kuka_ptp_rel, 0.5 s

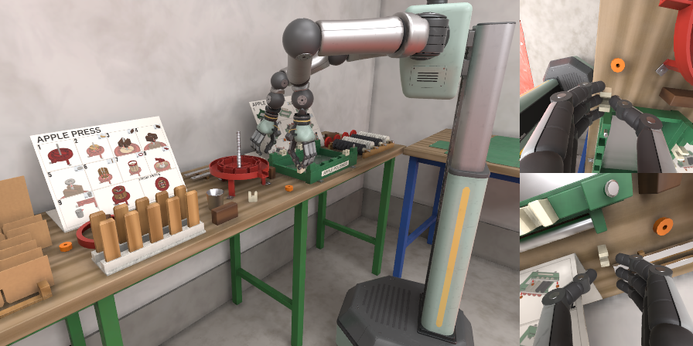R joints 84 -2 -115 52 -58 -3 90, 678 3 71, 27 1 -96, 51 85 15, 27, tips 0 -24 145, 23 22 146, 0 22 147, -23 22 146. L joints 92 43 -115 117 -69 -10 -33, 427 204 102, -1 1 -100, 96 -27 -1, 9, tips 0 13 145, 23 -11 146, 0 -14 147, -23 -9 146. Torso joints 831. Base. Camera 41 1343 499, 41 -85 -34, -90 -43 -1

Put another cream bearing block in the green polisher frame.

R: PTP_REL {A1 -6.80, A2 -17.43, A3 -17.64, A4 -30.41, A5 -1.97, A6 19.32, A7 -6.68}
R: GRIP(17.4)
R: SET_thumb({thumb_x 0.0, thumb_y 7.2, thumb_z -0.4})
R: SET_index({index_x 0.0, index_y -6.1, index_z 0.1})
R: SET_middle({middle_x 0.0, middle_y -5.1, middle_z 0.1})
R: SET_ring({ring_x 0.0, ring_y -6.1, ring_z 0.0})
L: PTP_REL {A1 -0.10, A2 -0.28, A3 -0.01, A4 -0.06, A5 -0.02, A6 -0.11, A7 0.22}
L: GRIP(0.0)
L: SET_thumb({thumb_x 0.0, thumb_y -1.4, thumb_z -0.3})
L: SET_index({index_x 0.0, index_y 1.3, index_z 0.1})
L: SET_middle({middle_x 0.0, middle_y 1.8, middle_z -0.9})
L: SET_ring({ring_x 0.0, ring_y 1.4, ring_z 0.0})
SET_torso({t1 1.1})
